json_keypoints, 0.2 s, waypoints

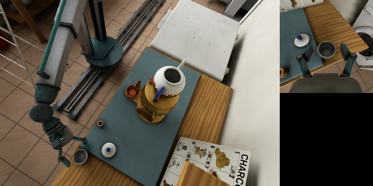R 594 -926 58, 79 -31 -53, -36 -93 0, 82. Camera 746 -832 718, -10 39 -91, 88 47 11
{"arm": {"points": [498.9, -889.3, 122.0, 612.1, -878.7, 58.2, 575.0, -973.7, 58.1]}}

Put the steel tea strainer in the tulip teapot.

{"arm": {"points": [498.9, -889.2, 121.9, 605.2, -896.3, 58.0, 581.9, -955.9, 57.9]}}
